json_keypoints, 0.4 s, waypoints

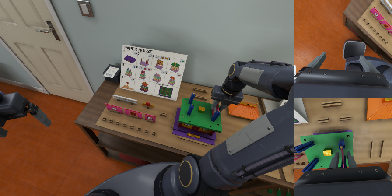R 301 -456 195, 0 0 -100, -55 -83 0, 26. L 324 277 362, 0 0 -100, 0 -100 0, 110. Base. Camera 44 -22 727, 60 -18 -78, -29 -96 0
{"right": {"points": [300.9, -456.2, 315.5, 313.8, -436.8, 195.5, 288.3, -475.2, 195.5]}, "left": {"points": [324.1, 277.3, 481.8, 323.9, 212.4, 361.8, 323.9, 342.4, 361.9]}, "base": [0.0, 0.0, 0.000]}

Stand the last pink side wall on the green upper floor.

{"right": {"points": [304.0, -449.7, 376.7, 316.3, -430.0, 256.8, 292.2, -469.3, 256.7]}, "left": {"points": [323.9, 277.5, 481.9, 323.8, 212.6, 361.8, 323.8, 342.6, 361.9]}}
